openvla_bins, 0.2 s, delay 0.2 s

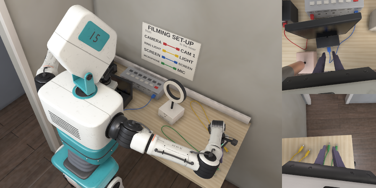R 414 368 1342, 18 82 55, -72 49 -50, 27. L -185 13 1560, 9 52 85, 87 37 -32, 29. Base. Camera 2049, 2 -69 -72

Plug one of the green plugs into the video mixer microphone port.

127 134 135 128 128 128 54 128 128 128 128 128 128 57 128 128 128
